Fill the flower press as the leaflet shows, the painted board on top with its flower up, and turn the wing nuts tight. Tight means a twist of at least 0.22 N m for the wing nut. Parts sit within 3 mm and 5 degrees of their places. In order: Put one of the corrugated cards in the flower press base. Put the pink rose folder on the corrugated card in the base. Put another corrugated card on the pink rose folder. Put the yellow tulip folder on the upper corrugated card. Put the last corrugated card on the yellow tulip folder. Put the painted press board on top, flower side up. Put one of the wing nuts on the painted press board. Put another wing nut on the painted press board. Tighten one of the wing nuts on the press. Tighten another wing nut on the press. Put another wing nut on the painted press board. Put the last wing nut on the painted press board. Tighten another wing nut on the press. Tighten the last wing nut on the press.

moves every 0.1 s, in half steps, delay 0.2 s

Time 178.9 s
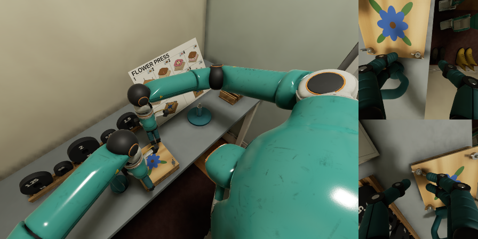C551 R463647348499600501540501408028t500477645i512523646m488522646e530600380 L461644304498600502562503422075t500547645i512455646m488455647e431581234

Rt500499500i500501500m500501500 Le514570502
R505480504502494506500t500490500i500509500m500510500e507480515 L498480494505492504500
R513454508504488512500t500482500i500518500m500518500e520458533 L492450486513480510500
R524434515508484517500t500478500i500521500m500522500e531454541 L486426478523472517500
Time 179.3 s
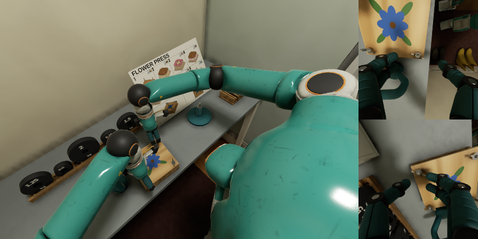C551 R463646348499600501541501409029t500477645i512523646m488522646e530601380 L461644304498600503563503422075t500547645i512455646m488455647e433596234

R535434519510480520500i500516500 L487426472529468518500
R540440523513478523500 L484438469532464516500
R543440527515474526500t500497500 L480446467538460517500
R547450529516472528500 L484462472534466515500e508498441
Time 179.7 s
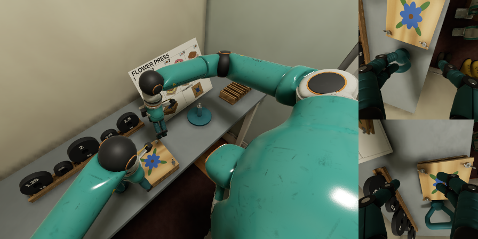C551 R469633352484599506551514415071t500455646i512543647m488543647e536592389 L457629299484597519576524440075t500547645i512455646m488455647e432591226

R547460529519472528500 L491476482524476509500e516562478
R540474523517476522500 L494490489514486505500e519592505
R528486517515482516500 L495500494506492501500e513562510
R513490510508490511500 Le505518506
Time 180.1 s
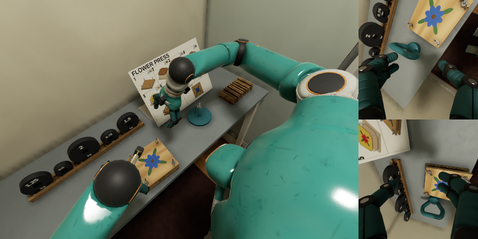C551 R478623358462592514562536430074t500453646i512545647m488545646e552587398 L454622295471589535584542465075t500547645i512455646m488455647e434593215

R505496504
R501500502500500500500
hold
hold
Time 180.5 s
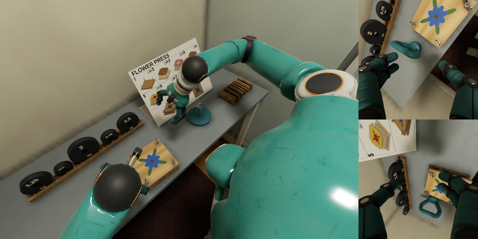C551 R481621359455588515564543436074t500453646i512545647m488545646e560587401 L453621294469588536585543468075t500547645i512455646m488455647e435601216

hold
hold
hold
hold
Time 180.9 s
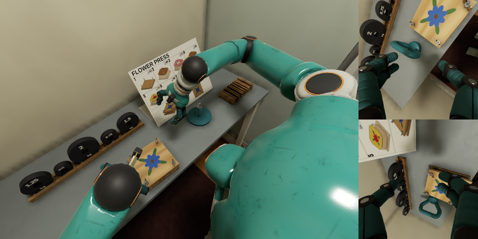C551 R481621359456588516564543436074t500453646i512545647m488545646e560587401 L453622294469588536585542468075t500547645i512455646m488455647e435601216

hold
hold
hold
hold
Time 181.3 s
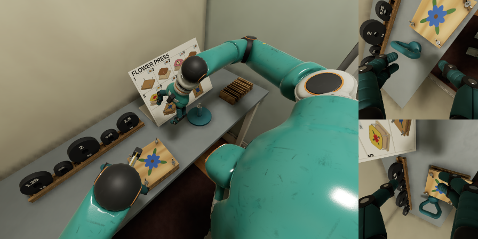C551 R481621359456588516564543436074t500453646i512545647m488545646e560587401 L453622294469588536585542468075t500547645i512455646m488455647e435601216

done
